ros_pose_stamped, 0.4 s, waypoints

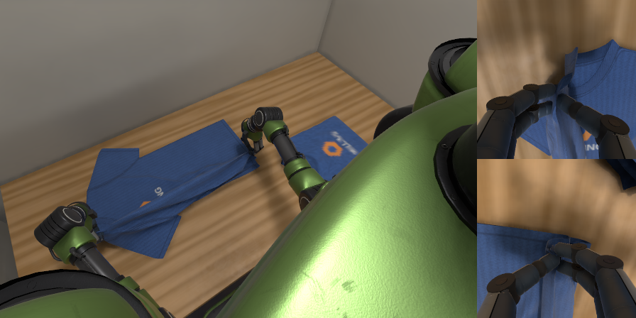R 557 -313 881, -7 0 -100, -98 -20 7, 0, tips 0 -5 142, 12 6 144, -12 6 144. L 534 306 932, -1 0 -100, 98 -21 -1, 0, tips 0 7 142, 12 -9 145, -12 -8 144. Base. Camera 59 123 1769, 45 -34 -82, -57 -82 3
right_pose: {position: {x: 0.5573, y: -0.3132, z: 0.8813}, orientation: {x: 0.775, y: -0.631, z: -0.028, w: 0.025}}
right_gripper: {position: 0.0000}
right_thumb: {thumb_x: 0.0000, thumb_y: -0.0047, thumb_z: 0.1418}
right_index: {index_x: 0.0115, index_y: 0.0062, index_z: 0.1444}
right_middle: {middle_x: -0.0115, middle_y: 0.0058, middle_z: 0.1442}
left_pose: {position: {x: 0.5338, y: 0.3058, z: 0.9320}, orientation: {x: -0.777, y: -0.629, z: 0.004, w: 0.002}}
left_gripper: {position: 0.0000}
left_thumb: {thumb_x: 0.0000, thumb_y: 0.0071, thumb_z: 0.1417}
left_index: {index_x: 0.0115, index_y: -0.0093, index_z: 0.1449}
left_middle: {middle_x: -0.0115, middle_y: -0.0080, middle_z: 0.1439}
base: {forward: 0.0000, left: 0.0000, turn_left: 0.000}

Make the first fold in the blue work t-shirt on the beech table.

right_pose: {position: {x: 0.5706, y: -0.3114, z: 0.8623}, orientation: {x: 0.775, y: -0.630, z: -0.040, w: 0.035}}
right_thumb: {thumb_x: 0.0000, thumb_y: 0.0165, thumb_z: 0.1290}
right_index: {index_x: 0.0115, index_y: -0.0116, index_z: 0.1354}
right_middle: {middle_x: -0.0115, middle_y: -0.0113, middle_z: 0.1354}
left_pose: {position: {x: 0.5338, y: 0.3060, z: 0.9320}, orientation: {x: -0.777, y: -0.629, z: 0.004, w: 0.001}}
left_thumb: {thumb_x: 0.0000, thumb_y: -0.0148, thumb_z: 0.1286}
left_index: {index_x: 0.0115, index_y: 0.0105, index_z: 0.1356}
left_middle: {middle_x: -0.0115, middle_y: 0.0080, middle_z: 0.1360}
base: {forward: 0.0001, left: 0.0000, turn_left: 0.000}
